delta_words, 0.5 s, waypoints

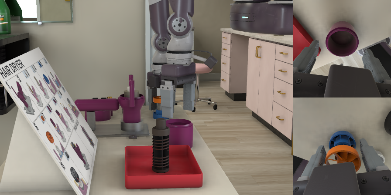R 49 328 1434, 0 100 0, -69 0 73, 72. L 83 260 1123, 0 100 0, 59 0 81, 94. Base. Camera 361, 0 20 98, 100 0 0

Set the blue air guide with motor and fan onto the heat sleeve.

R down 18 tipaway 0 L up 1 open 1 B500500500
